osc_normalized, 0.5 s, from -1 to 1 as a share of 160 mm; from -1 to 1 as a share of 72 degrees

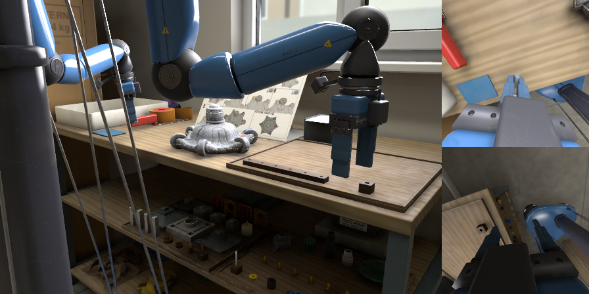R 158 -526 99, 0 0 -100, -93 37 0, 71. L 496 238 74, 12 -8 -99, -72 -70 -3, 10. Base. Camera -498 -594 296, 87 43 -25, 44 -90 -1

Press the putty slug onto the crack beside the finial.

[0.000, 0.000, 0.000, 0.000, 0.000, 0.000, -0.50, -0.125, -0.748, 0.106, -0.066, -0.089, 0.126, 0.82, 0.000, 0.000, 0.000]
